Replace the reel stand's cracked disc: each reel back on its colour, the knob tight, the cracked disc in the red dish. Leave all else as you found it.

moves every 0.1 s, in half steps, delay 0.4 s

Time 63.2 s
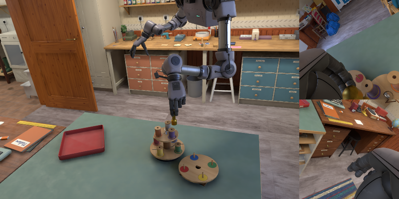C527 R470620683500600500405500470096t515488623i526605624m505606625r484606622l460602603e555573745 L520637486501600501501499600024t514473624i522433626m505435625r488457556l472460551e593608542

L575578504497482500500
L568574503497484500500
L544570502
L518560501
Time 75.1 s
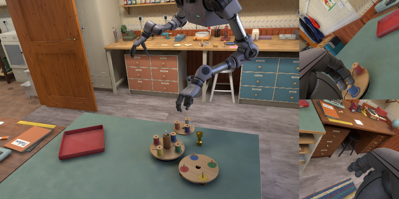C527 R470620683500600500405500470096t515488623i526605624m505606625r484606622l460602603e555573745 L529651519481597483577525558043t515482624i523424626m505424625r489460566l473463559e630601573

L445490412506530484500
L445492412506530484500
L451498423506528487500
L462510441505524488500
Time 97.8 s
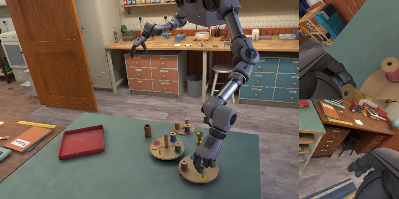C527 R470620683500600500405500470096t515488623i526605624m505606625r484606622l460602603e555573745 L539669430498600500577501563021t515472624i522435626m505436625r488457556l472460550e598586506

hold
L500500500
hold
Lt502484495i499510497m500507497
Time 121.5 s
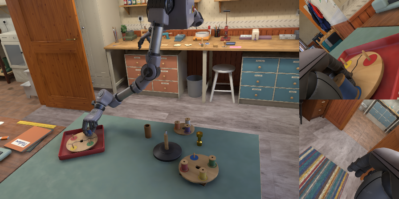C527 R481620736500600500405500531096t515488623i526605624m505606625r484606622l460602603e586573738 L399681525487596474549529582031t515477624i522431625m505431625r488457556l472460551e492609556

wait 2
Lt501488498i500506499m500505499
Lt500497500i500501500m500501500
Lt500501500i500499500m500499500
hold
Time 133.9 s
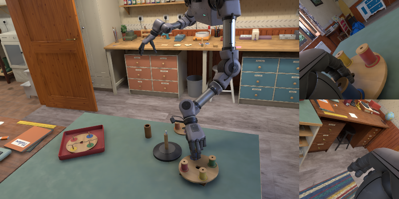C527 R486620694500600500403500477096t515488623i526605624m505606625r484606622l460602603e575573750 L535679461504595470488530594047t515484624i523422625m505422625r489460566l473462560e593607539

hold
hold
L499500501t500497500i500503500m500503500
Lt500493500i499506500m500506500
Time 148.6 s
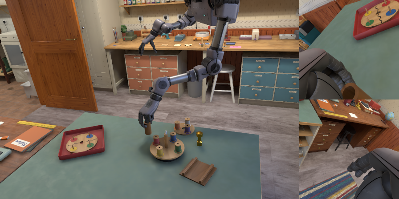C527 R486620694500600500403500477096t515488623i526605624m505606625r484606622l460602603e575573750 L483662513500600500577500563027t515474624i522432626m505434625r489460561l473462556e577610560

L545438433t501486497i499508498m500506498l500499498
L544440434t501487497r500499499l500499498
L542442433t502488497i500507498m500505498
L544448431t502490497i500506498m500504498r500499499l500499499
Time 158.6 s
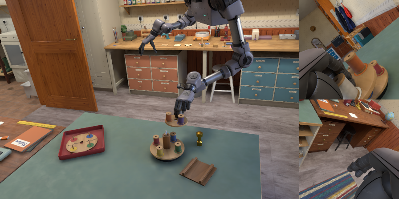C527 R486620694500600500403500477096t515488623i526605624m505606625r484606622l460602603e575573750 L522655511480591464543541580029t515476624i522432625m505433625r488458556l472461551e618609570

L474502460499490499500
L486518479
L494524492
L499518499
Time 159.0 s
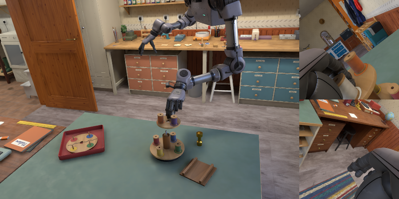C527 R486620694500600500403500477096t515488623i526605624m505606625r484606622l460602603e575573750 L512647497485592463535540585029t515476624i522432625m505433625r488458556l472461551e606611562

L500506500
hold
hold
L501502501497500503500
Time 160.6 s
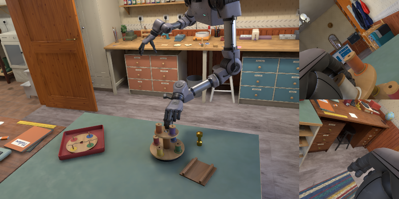C527 R486620694500600500403500477096t515488623i526605624m505606625r484606622l460602603e575573750 L510659492482587455530549582029t515476624i522432625m505433625r488458556l472461551e602611559

L497498494
L497498494504500498500
L497496494507500495500
L498494496511500494500
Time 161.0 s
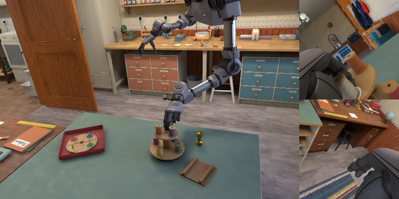C527 R486620694500600500403500477096t515488623i526605624m505606625r484606622l460602603e575573750 L509660491482587455530548582029t515476624i522432625m505433625r488458556l472461551e601611558

L498494496512500492500
L498494496511500494500
L499496499511500494500
L500500500
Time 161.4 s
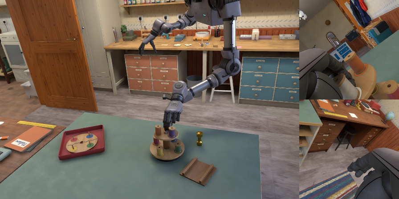C527 R486620694500600500403500477096t515488623i526605624m505606625r484606622l460602603e575573750 L509659491484590460532543584029t515476624i522432625m505433625r488458556l472461551e600611557

L500504503
L500504503
hold
hold
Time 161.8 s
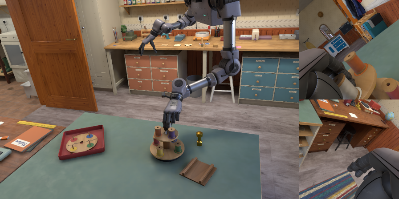C527 R486620694500600500403500477096t515488623i526605624m505606625r484606622l460602603e575573750 L509659491488594467533535587029t515476624i522432625m505433625r488458556l472461551e599611556

Lt500493499i500503500m500503499
Lt501500500i500501500m500501500
Lt500501500i500499500m500499500
hold
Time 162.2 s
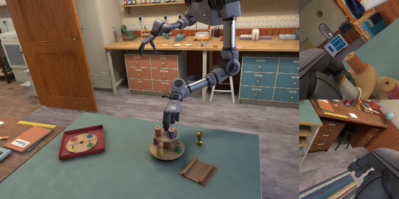C527 R486620694500600500403500477096t515488623i526605624m505606625r484606622l460602603e575573750 L509659491488594467533535587029t515476624i522432625m505433625r488458556l472461551e599611557

Lt500501500i500499500m500499500
Li500499500m500498500
Lt500505500i500495500m500494500
Lt500505500i501494500m500492500r500501505l500501504
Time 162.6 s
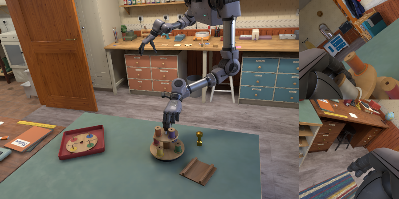C527 R486620694500600500403500477096t515488623i526605624m505606625r484606622l460602603e575573750 L509659491488593467533535587032t515478624i522431625m505432626r488458556l472461551e599611557

Lm500494500
Lt500501500r500500506l500501505
Lt500499500r500501505l500501505
Lr500501504
L500490500r500501503
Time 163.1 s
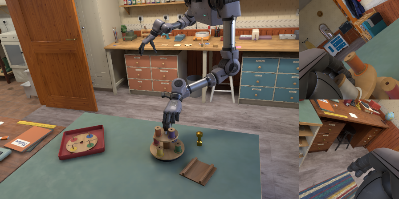C527 R486620694500600500403500477096t515488623i526605624m505606625r484606622l460602603e575573750 L509659491488593467533536587042t515483624i523426625m505425626r488459559l473461553e599611557

L500470500l500500501
L500450500
L501432499
L514438499504496498500
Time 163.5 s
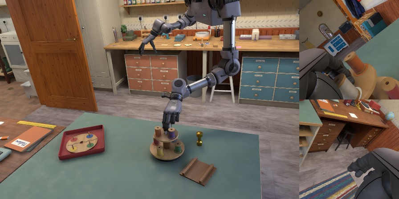C527 R486620694500600500403500477096t515488623i526605624m505606625r484606622l460602603e575573750 L509659491488593467533535587043t515482624i523424625m505424626r489460565l473463559e599611557

L537466498510490495500
L559500497515484495500
L573526497520480493500
L581542498521478495500
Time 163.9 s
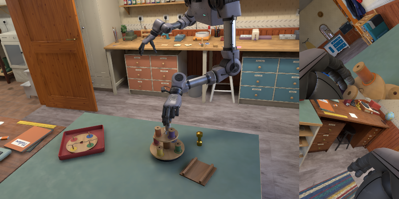C527 R486620694500600500403500477096t515488623i526605624m505606625r484606622l460602603e575573750 L509647491488594467533535588043t515482624i523424625m505424626r489460566l473463559e601611555

L581546498522478496500
L583546498522478496500
L582544496522478496500
L568538497518482498500
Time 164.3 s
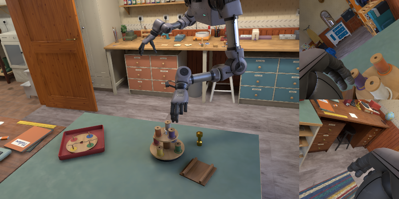C527 R486620694500600500403500477096t515488623i526605624m505606625r484606622l460602603e575573750 L523649491495597478523523595043t515482624i523424625m505424626r489460566l473463559e610609551

L551528498514486499500
L530516500510492498500
L511506499504496498500
hold
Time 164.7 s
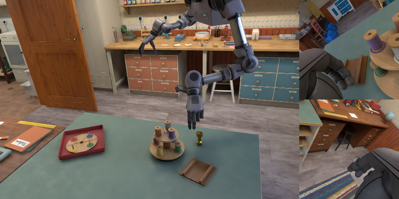C527 R486620694500600500403500477096t515488623i526605624m505606625r484606622l460602603e575573750 L539658491499600493509507599043t515482624i523424625m505424626r489460566l473463559e620605546

hold
hold
L499514499t500502500i500498500m500498500
L500528497
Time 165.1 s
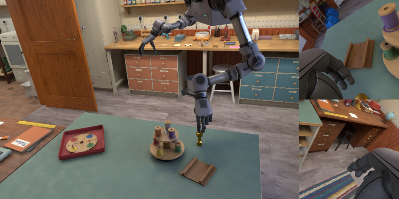C527 R486620694500600500403500477096t515488623i526605624m505606625r484606622l460602603e575573750 L547662491500600500501500600043t515482624i523424625m505424626r489460566l473463559e625602543

L500534500
L500536500
L500532500
L500522500
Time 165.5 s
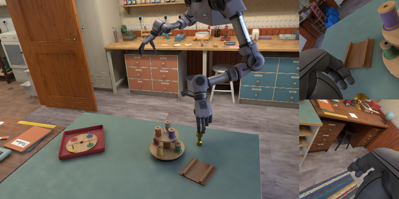C527 R486620694500600500403500477096t515488623i526605624m505606625r484606622l460602603e575573750 L547664491500600500501500600045t515483624i523424626m505423626r489460566l473463559e624603543

L500510500
hold
L500500500
hold
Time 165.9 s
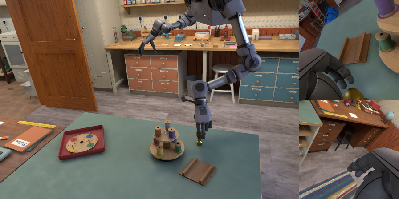C527 R486620694500600500403500477096t515488623i526605624m505606625r484606622l460602603e575573750 L547672491500600500501500600047t515484624i523423625m505422626r489460566l473463559e621605546

Lt500498500i500502500m500503500
Lt500494500i499505500m500506500
Lt500491500i499509500m500509500
Lt500489500i499511500m500510500
Lt500496500i499506500m500506500
Lt500496500i500505500m500505500
Lt500495499i500503499m500502499
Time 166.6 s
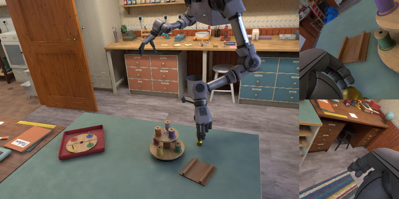C527 R486620694500600500403500477096t515488623i526605624m505606625r484606622l460602603e575573750 L547672491500600500501500600040t515481624i523426626m505426626r489460566l473463559e621605546

Lt501488496i500506498m500505497r500500497l500500498
Lt502481494i499508497m500507496
Lr500500497l500500497
L500496500t502482495i499510497m500509497r500500497
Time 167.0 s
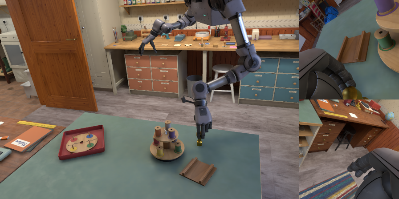C527 R486620694500600500403500477096t515488623i526605624m505606625r484606622l460602603e575573750 L547672491500600500501500600028t515476625i522433626m505433626r489460566l473463559e621605546

L500476500l500500498
L499452499t501482495i499511497r500500497l500500498
L494426497t502481495r500499497l500500498
L490406496l500500498
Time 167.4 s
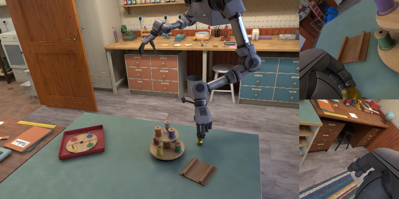C527 R486620694500600500403500477096t515488623i526605624m505606625r484606622l460602603e575573750 L547672491500600500501500600025t515473624i522433625m505434625r489460563l473463557e621605546

L480400495r500499497l500499498
L467402492r500499498l500499498
L448410488500496500500
L436420485500490500500
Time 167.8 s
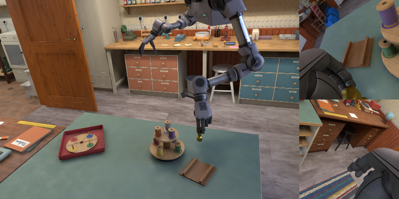C527 R486620694500600500403500477096t515488623i526605624m505606625r484606622l460602603e575573750 L546662491500600500501500600025t515473624i522434625m505434625r489459559l473463555e624603543

L421434482500488500500r500499499l500499499
L414450478500488497500
L408460479501488499500
L407470477500488500500
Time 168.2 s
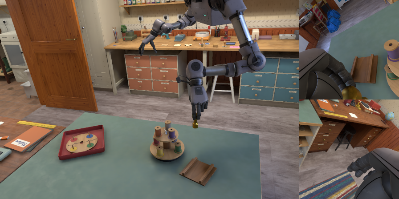C527 R486620694500600500403500477096t515488623i526605624m505606625r484606622l460602603e575573750 L539641489500600500500500600025t515473624i522434625m505434625r488458557l473462552e619600534

L411502479497490500500
L426534484497492500500
L457550491
L487548496
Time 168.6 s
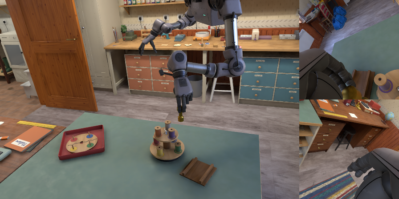C527 R486620694500600500403500477096t515488623i526605624m505606625r484606622l460602603e575573750 L518628484500600501490499599025t515473624i522434625m505434625r488457556l472461551e586605535

L501532499
hold
hold
hold
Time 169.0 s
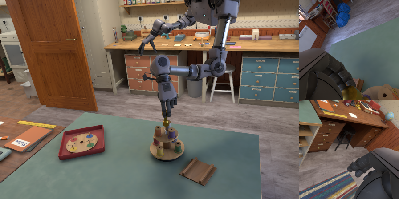C527 R486620694500600500403500477096t515488623i526605624m505606625r484606622l460602603e575573750 L505635481501600500485500599025t515473624i522434625m505434625r488457556l472461551e574604540

L500508500
L499516501499500501500
L500516503
L501512501
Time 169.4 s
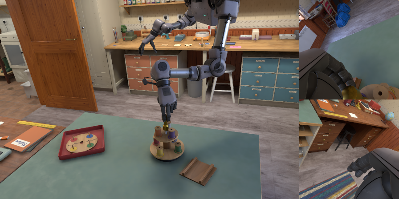C527 R486620694500600500403500477096t515488623i526605624m505606625r484606622l460602603e575573750 L505637481500600499485501599025t515473624i522434625m505434625r488457556l472461551e575604540

L500504500499498501500
L500504500
hold
hold
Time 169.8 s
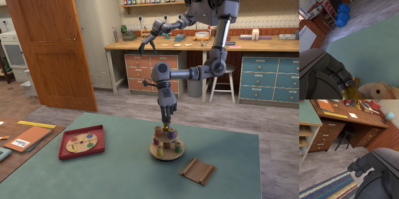C527 R486620694500600500403500477096t515488623i526605624m505606625r484606622l460602603e575573750 L505640481500600499485501599025t515473624i522434625m505434625r488457556l472461551e575605541

hold
hold
L500508500
L500516500501508501500
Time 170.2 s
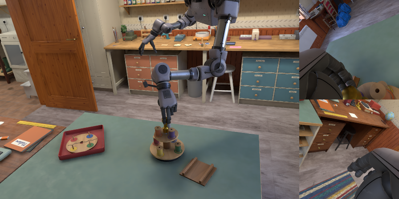C527 R486620694500600500403500477096t515488623i526605624m505606625r484606622l460602603e575573750 L505641481499600498484501599025t515473624i522434625m505434625r488457556l472461551e575605541

L500514500500544500500
L503506500499580499500
L501502501500596500500
L501502501501600499500
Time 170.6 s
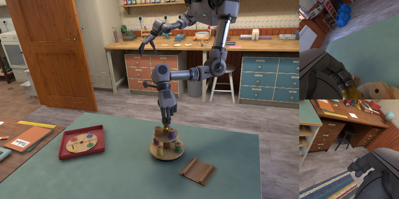C527 R486620694500600500403500477096t515488623i526605624m505606625r484606622l460602603e575573750 L505643481499600499486501599025t515473624i522434625m505434625r488457556l472461551e576605541

L501502501500600500500
L501502501500602500500
L501502501500600500500
L503502500500600500500
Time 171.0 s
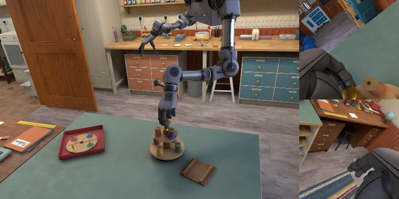C527 R486620694500600500403500477096t515488623i526605624m505606625r484606622l460602603e575573750 L505643481500600499550501586024t516473624i522434625m505434625r488457556l472461551e594604533

L503502500501600499500
L503502500501598499500
L504502498501602499500
L504502498501600499500
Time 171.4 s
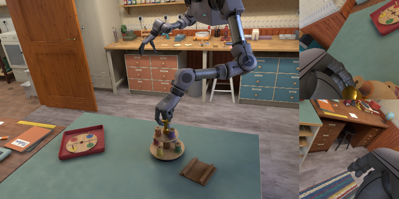C527 R486620694500600500403500477096t515488623i526605624m505606625r484606622l460602603e575573750 L505643481499600498596501527024t516473624i522434625m505434625r488457556l472461551e606592516

L503502497501602499500
L503502497500602500500
L503502497499600499500
L501502496498602496500
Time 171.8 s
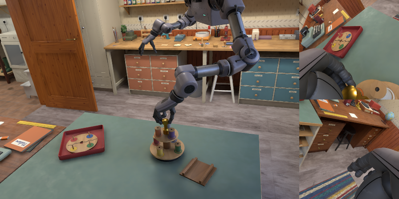C527 R486620694500600500403500477096t515488623i526605624m505606625r484606622l460602603e575573750 L506643481499600498589500455024t516473624i522433625m505434625r488457556l472461551e597585506

L500502497498602496500t499482494l500499499
L501500499500594497500
L501500501500558497500
L500500500498524496500
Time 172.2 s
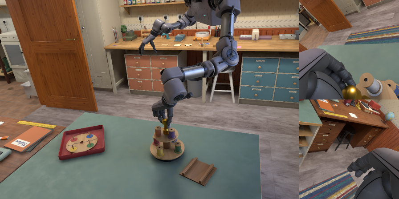C527 R486620694500600500403500477096t515488623i526605624m505606625r484606622l460602603e575573750 L506643480498600498542499409024t517472624i522433625m505433625r488457556l472461551e578584508

L500500500
hold
Lt501486496i499509498m500507498
L500500500500498500500t500495499i500503499m500503499
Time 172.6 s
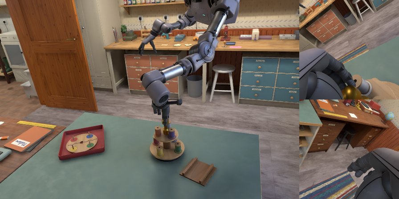C527 R486620694500600500403500477096t515488623i526605624m505606625r484606622l460602603e575573750 L506643480498600500489499401024t515472624i522433625m505433625r488457556l472460551e553577513

Lt500501500i500499500m500499500
L500500500500498500500
L500500500500494500500i500499500m500499500
L501502499500476500500t500501500i500499500m500499500
L500502497499454501500t500502500i500497500m500497500
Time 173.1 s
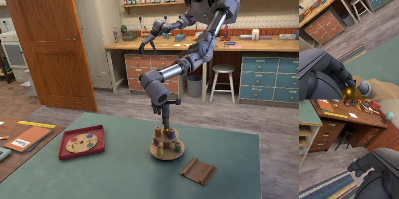C527 R486620694500600500403500477096t515488623i526605624m505606625r484606622l460602603e575573750 L506643481499600499489499401026t515474624i522433625m505433625r488457556l472460551e551576514

L501502499499426501500t500505500i501495500m500495500r500501503l500501502
L501500499501406501500t500504500i501495500r500501505l501502505
L503500500503398503500i500497500r500501505l501502506
L500498503502396504500i500499500r500501506l500502505
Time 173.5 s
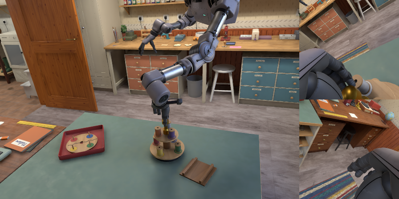C527 R486620694500600500403500477096t515488623i526605624m505606625r484606622l460602603e575573750 L505643480499600499502499400029t515475624i522431625m505431625r488457556l472460551e559579512

L500500503502396504500i500501500r500501505l500501504
L499500501502396504500r500501504l500500503
L499500501502396504500
L499498501502400504500r500501501
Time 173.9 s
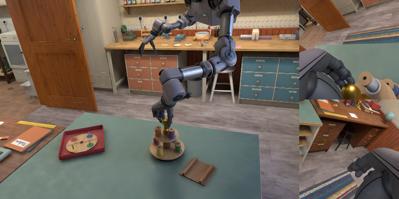C527 R486620694500600500403500477096t515488623i526605624m505606625r484606622l460602603e575573750 L506643480500600498557498418038t515479624i523426625m505427625r488458560l473462555e580584508

L499498501500400503500
L499500501499398504500r500500501
L499500501499396504500
L500500500499394501500
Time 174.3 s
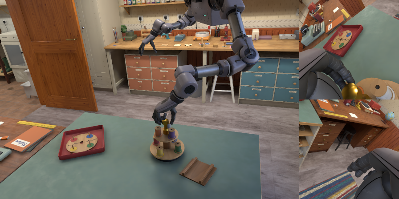C527 R486620694500600500403500477096t515488623i526605624m505606625r484606622l460602603e575573750 L506643480501600499600499491038t515479624i523426625m505426625r489460565l473462559e605588510

L497500500499396501500
L497500500500394500500
L500500500499396499500
L499498499499396499500
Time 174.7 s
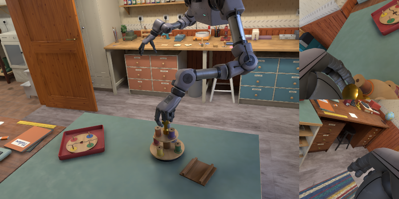C527 R486620694500600500403500477096t515488623i526605624m505606625r484606622l460602603e575573750 L506643481499600500578501563038t515479624i523426625m505426625r489460566l473462559e601600526

L499500501500396500500
L499500501501398499500
L499498501500396497500
L497496500500400497500
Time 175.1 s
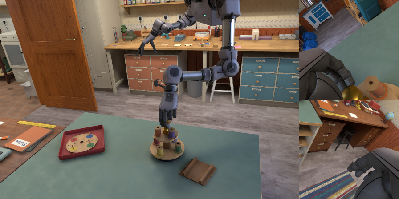C527 R486620694500600500403500477096t515488623i526605624m505606625r484606622l460602603e575573750 L506643480498600500510500600038t515479624i523426625m505426625r489460566l473462559e581606539

L497498503500420497500
L497496503501450496500
L500498503503474497500
hold
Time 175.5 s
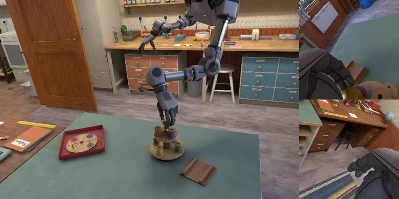C527 R486620694500600500403500477096t515488623i526605624m505606625r484606622l460602603e575573750 L506643480498600499445499584038t515479624i523426625m505426625r489460566l473462559e565602541

hold
hold
Li500501500m500502500
Lt500496500i500505500m500505500
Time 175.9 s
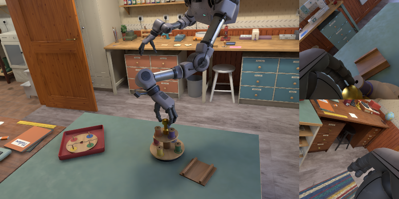C527 R486620694500600500403500477096t515488623i526605624m505606625r484606622l460602603e575573750 L505643481500600500415500553038t515479624i523426625m505426625r489460566l473462559e553595539

Lm500505500
Lt500496500i500505500m500505500
Lt500497500i500505500m500505500
L499500499500508500500t500497500
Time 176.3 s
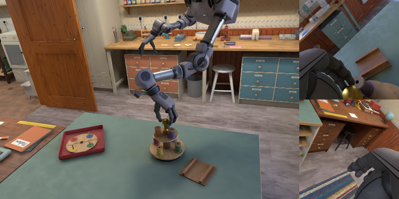C527 R486620694500600500403500477096t515488623i526605624m505606625r484606622l460602603e575573750 L505643481500600500415500553036t515479624i523428625m505428625r489460566l473462559e553595538

L499500499500544500500i500502499m500501499
L500500500500582500500t501489498i500504499m500504498r500500497l500500498
L501500501500598500500t502483495i499508497m500508496
L503500500500602500500t501482495i499509498m500509497r500500497l500500497
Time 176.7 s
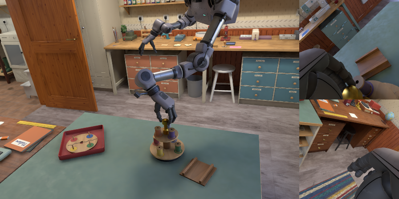C527 R486620694500600500403500477096t515488623i526605624m505606625r484606622l460602603e575573750 L505643481500600500417500555027t515475624i522433626m505434626r489460566l473462559e553595539

L501500499500602500500r500500497
L501500499501602501500t501482495i499510498m500510497r500500497l500500498
L501500499500602503500r500500497l500500498
L501500499500600503500r500500497l500500498
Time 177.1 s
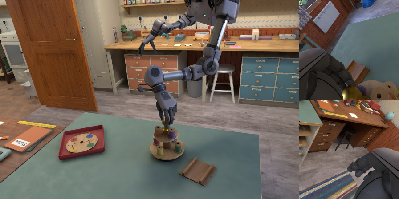C527 R486620694500600500403500477096t515488623i526605624m505606625r484606622l460602603e575573750 L505643481500600500462500592025t516473624i522433625m505434625r489460564l473462558e565602541

L501500499501602501500
L501500499501602501500t500481494r500499497l500499498
L501500499501602501500
L501500499501600501500
